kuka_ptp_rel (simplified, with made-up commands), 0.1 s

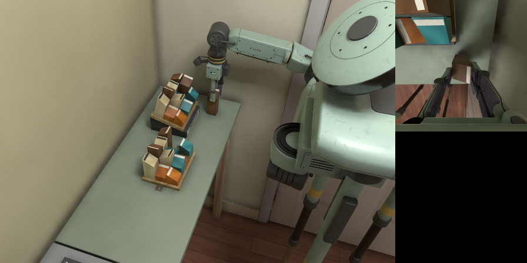R joints 104 106 -76 104 -71 99 7, 531 -352 95, 0 0 -100, -6 -100 0, 36. Torso joints 550. Base. Camera 310 713 932, 19 -70 -69, -96 -28 2

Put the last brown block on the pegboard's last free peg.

PTP_REL {A1 -0.27, A2 0.84, A3 0.87, A4 -0.82, A5 0.94, A6 0.82, A7 -0.08}
GRIP(0.0)
